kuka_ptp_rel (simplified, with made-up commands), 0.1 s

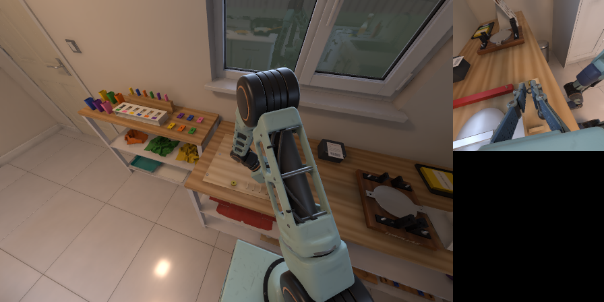R joints -39 48 -6 113 -44 63 -21, 394 19 99, 0 -80 -60, -100 0 0, 14. Torso joints 396. Base. Camera -6 161 730, 62 22 -75, 33 -94 0

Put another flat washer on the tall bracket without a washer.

PTP_REL {A1 2.49, A2 -0.28, A3 -1.30, A4 0.34, A5 -0.03, A6 -0.80, A7 -0.91}
GRIP(12.9)
